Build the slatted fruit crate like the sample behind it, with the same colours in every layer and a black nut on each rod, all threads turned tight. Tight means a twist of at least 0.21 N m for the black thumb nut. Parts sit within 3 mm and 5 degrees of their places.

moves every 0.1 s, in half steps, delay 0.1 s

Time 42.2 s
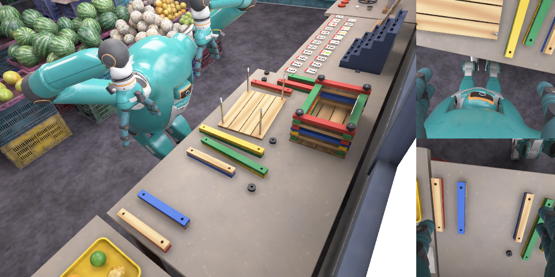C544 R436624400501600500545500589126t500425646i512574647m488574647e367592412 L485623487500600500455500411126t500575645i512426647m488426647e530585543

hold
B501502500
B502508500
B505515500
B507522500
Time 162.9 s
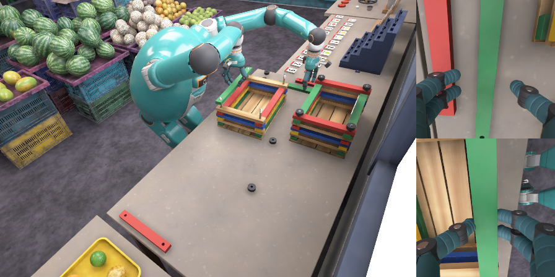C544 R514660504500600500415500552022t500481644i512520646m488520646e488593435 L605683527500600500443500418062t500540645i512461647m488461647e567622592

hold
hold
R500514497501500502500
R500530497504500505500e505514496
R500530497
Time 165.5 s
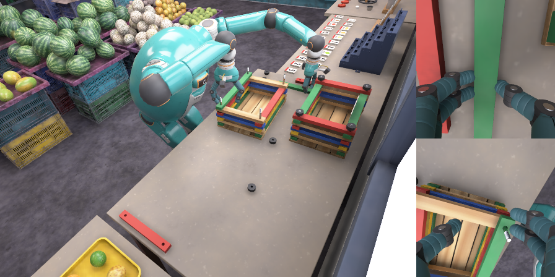C544 R503651460498600502401498517061t500460645i512539646m488539646e449602409 L605691526500600500442500419022t500519645i512480646m488480646e568626591

R459524400499474498500 L499428498500502500500t500480492
R454524401497472500500 L498408497
R453524403498472501500 L498396494500504500500t500481492m500516494
R451526404500474500500 L497396492500504500500i500515495
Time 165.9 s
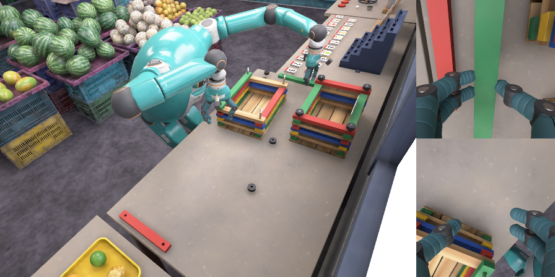C544 R494656438499600501400499496061t500460645i512539646m488539646e427608406 L604676526500600500441500419022t500520645i512480646m488481646e567620591

R450526405499474498500 L494396492502506499500
R447526407499474498500 L489398486502510499500e488450474
R443526410500472500500 L478404474501520502500e484454469
R442526408498472501500 L466414463501532502500e485460461
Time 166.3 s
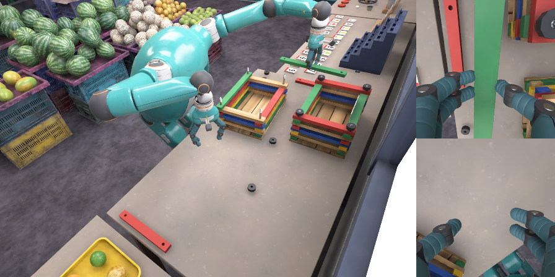C544 R481663414499600501403500475061t500460645i512539646m488539646e405610411 L602651524501600500435500424022t500520645i512480646m488481646e564607585

R441526409498474501500e447510520 L459442453500540500500
R437524412499474498500 L451468447500546500500
R434524414499472498500 L449490446501548502500
R433526416498472501500 L450496445500548500500
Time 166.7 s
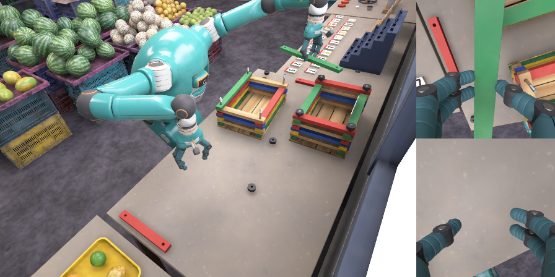C544 R469668397500600501409500458061t500460645i512539646m488539646e397612414 L594640515500600500417500444022t500520645i512480646m488481646e562603579

R431526417498474501500 L450500445500548500500
R431524420499474498500e477506513 L449500443500548500500
R428524422500474500500e482510509 L449500443500546500500
R425526422500472500500 L450500445498546501500
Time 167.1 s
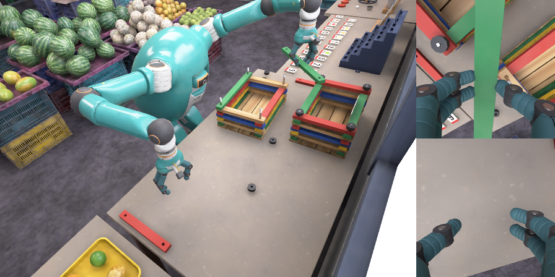C544 R454673378500600501419500441061t500460645i512539646m488539646e391612418 L583640503500600500402500478022t500520645i512480646m488481646e561603571

R423526423498472501500 L450502445500548503500
R424524427498474501500 L449506446500548500500
R427524435500476500500 L449518446500546500500
R435522442500478500500e507512492 L451530447500546500500
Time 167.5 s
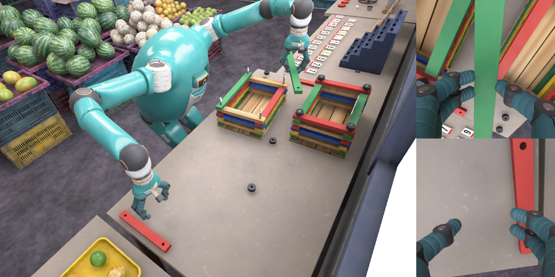C544 R438679361500600501432500426061t500460645i512539646m488539646e390612418 L572640490500600500401500514022t500520645i512480646m488481646e558603561

R453520458498484501500e507510492 L455534451500544500500
R473516475497490500500 L460532458500538500500
R487508490 L471524469500526500500
R496502498500498500500 L483516481498516501500
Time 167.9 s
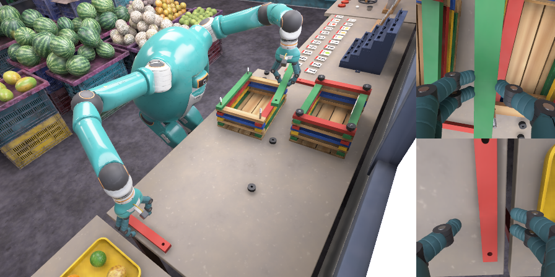C544 R427683352500600500442500419061t500460645i512539646m488539646e392614417 L562647480500600500411500545022t500520645i512480646m488481646e556607552

L491506492498508501500
hold
L500500500
hold
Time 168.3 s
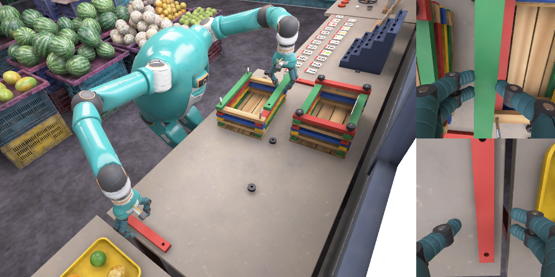C544 R426684351500600500443500418061t500460645i512539646m488539646e392614417 L559649477500600500415500552022t500520645i512480646m488481646e555608550

hold
L488500507
L475500514501498502500
L471502515
L473504514501498502500
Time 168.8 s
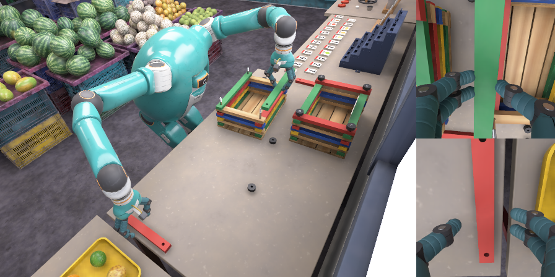C544 R426684351500600500443500418061t500460645i512539646m488539646e392614417 L556649478500600500414500552022t500520645i512480646m488481646e556608551

L480506510501500502500
L489506506
L497506502
L500508500e500496503
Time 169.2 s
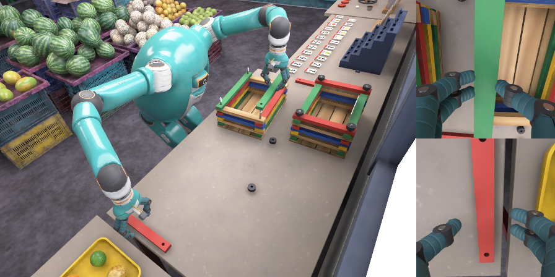C544 R426684351500600500443500418061t500460645i512539646m488539646e392614417 L552650481499600500414499551022t500520645i512480646m488481646e557608553

L500512500
L500516500
L500522500
L500526500
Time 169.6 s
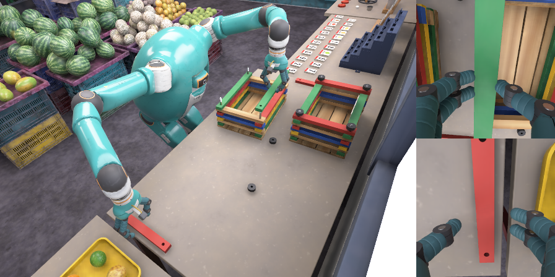C544 R426684351500600500443500418061t500460645i512539646m488539646e392614417 L552653481499600501414499552022t500520645i512480646m488481646e557609554

L500524500
L500520500
L500510500
hold
